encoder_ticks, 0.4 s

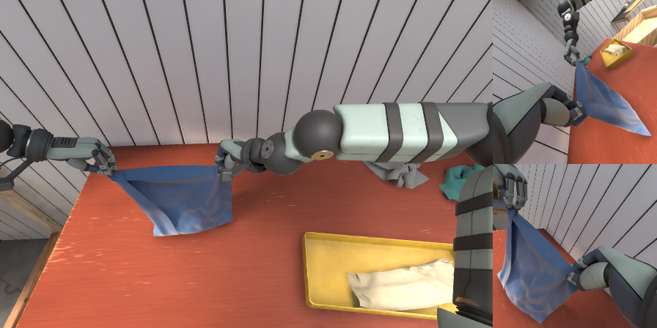R joints 113 30 77 119 45 20 -15, 472 39 1104, -1 41 -91, 94 32 14, 0, tips 12 38 103, 19 43 106, 3 38 106, -11 38 102. L joints 126 68 53 89 42 -57 -119, 477 292 1106, 1 -33 -95, -25 92 -32, 0, tips 12 -40 102, 18 -39 105, 3 -42 107, -11 -38 102. Torso joints 802. Base. Head -3 50. Camera 132 -3 1531, 64 -3 -77, -5 -100 0
3338,2384,2929,3404,2560,2271,1882,0,12,38,103,19,43,106,3,38,106,-11,38,102,3482,2822,2649,3057,2530,1401,694,0,12,-40,102,18,-39,105,3,-42,107,-11,-38,102,802,0,0,2048,2015,2617

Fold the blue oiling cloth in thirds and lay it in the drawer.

3293,2481,2907,3399,2507,2255,1759,0,19,71,80,14,18,92,5,26,97,-11,38,102,3392,2782,2697,3088,2428,1472,776,0,18,-71,80,15,-19,92,5,-26,97,-11,-38,102,802,0,0,2048,2014,2617
